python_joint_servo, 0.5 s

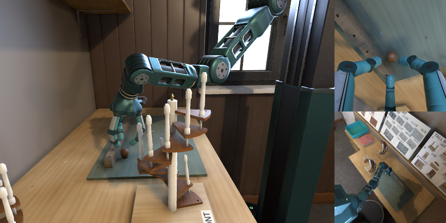R joints -30 42 58 -42 -92 -92, 596 203 72, 13 4 -99, -50 87 -3, 39, tips 0 -28 152, 24 14 152, -24 14 152. Torso joints 721. Base. Camera 473 779 337, -3 -96 -28, -100 3 -1
arm.servo_j([-0.516, 0.733, 1.020, -0.730, -1.604, -1.611])
arm.gripper.move(0.039)
arm.move_thumb(0.000, -0.028, 0.152)
arm.move_index(0.024, 0.014, 0.152)
arm.move_middle(-0.024, 0.014, 0.152)
torso.move(0.721)
base.move(0.000, 0.000, 0.000)

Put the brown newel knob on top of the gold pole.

arm.servo_j([-0.518, 0.728, 0.939, -0.731, -1.540, -1.552])
arm.gripper.move(0.032)
arm.move_thumb(0.000, -0.025, 0.151)
arm.move_index(0.019, 0.011, 0.151)
arm.move_middle(-0.019, 0.011, 0.151)
